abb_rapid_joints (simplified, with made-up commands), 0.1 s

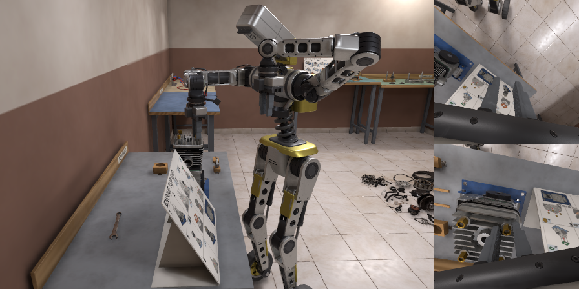R joints 90 12 -86 82 -90 95 -105, 460 0 1049, 0 -1 -100, 8 100 -1, 22. L joints -18 122 39 121 -55 88 -134, 330 270 1181, 0 0 -100, 0 100 0, 24. Torso joints 479. Base. Camera 1028 1144 1431, -48 -82 -32, -87 50 0
T_ROB_R: MoveAbsJ [90.2,11.7,-85.6,82.2,-90.5,94.7,-104.9], v10, fine, tool0;
T_ROB_R: g_MoveTo 22.1;
T_ROB_L: MoveAbsJ [-18.3,122.5,38.9,120.9,-55.4,87.7,-133.8], v10, fine, tool0;
T_ROB_L: g_MoveTo 23.8;
Set_torso [479.4];
Set_base [0.0,0.0,0.0];

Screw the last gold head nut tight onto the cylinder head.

T_ROB_R: MoveAbsJ [90.2,11.8,-85.7,82.4,-90.5,94.6,-132.7], v10, fine, tool0;
